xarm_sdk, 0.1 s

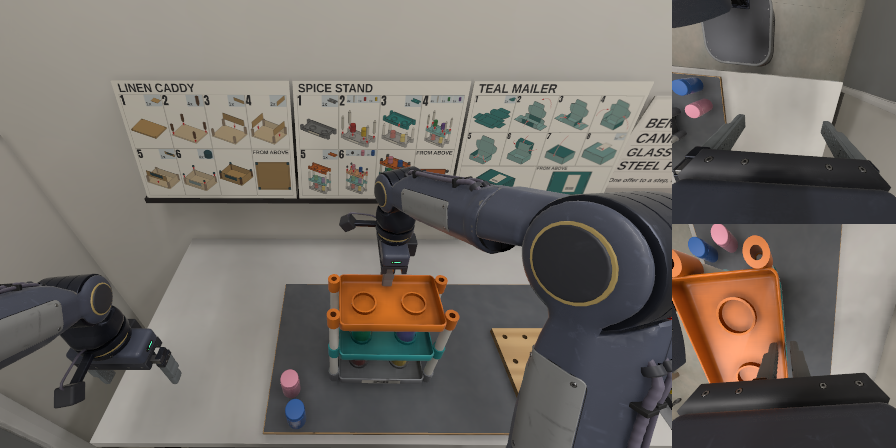R 484 -106 268, 1 0 -100, 100 -1 1, 17. L 299 348 217, 0 0 -100, 0 100 0, 110. Base. Head 0 41. Camera 57 1 787, 75 0 -66, 0 -100 0
right.set_servo_cartesian([484.4, -106.2, 267.7, 179.7, 0.1, 89.4])
right.set_gripper_position(128)
left.set_servo_cartesian([298.6, 348.1, 217.2, -180.0, -0.1, -180.0])
left.set_gripper_position(850)
base.move(0.0, 0.0, 0.0)
head.move(0.0, 41.0)

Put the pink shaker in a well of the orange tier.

right.set_servo_cartesian([476.2, -93.0, 298.2, 179.5, 0.6, 93.0])
right.set_gripper_position(437)
left.set_servo_cartesian([298.5, 348.1, 217.2, -180.0, -0.1, -180.0])
head.move(-0.1, 41.1)
